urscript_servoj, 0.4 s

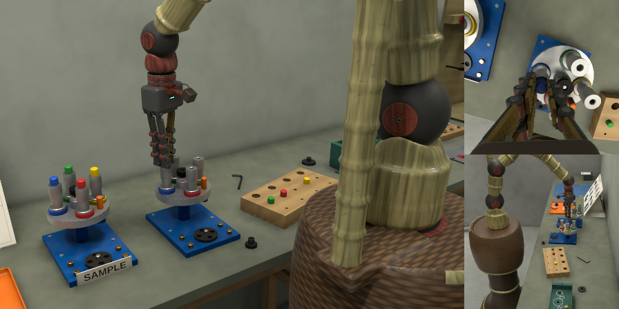R joints -23 11 33 94 0 42 1, 526 209 192, 0 0 -100, 38 -93 0, 15. Torso joints 268. Base. Camera -416 675 618, 76 -53 -37, -57 -82 1
servoj([-0.3992, 0.1882, 0.5735, 1.6484, -0.0055, 0.7284, 0.0165])
rq_move(225)
set_torso([0.268])
set_base([0.000, 0.000, 0.0000])

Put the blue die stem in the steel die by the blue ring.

servoj([-0.3986, 0.1900, 0.5750, 1.6483, -0.0059, 0.7261, 0.0159])
rq_move(196)
set_base([0.000, 0.000, 0.0004])
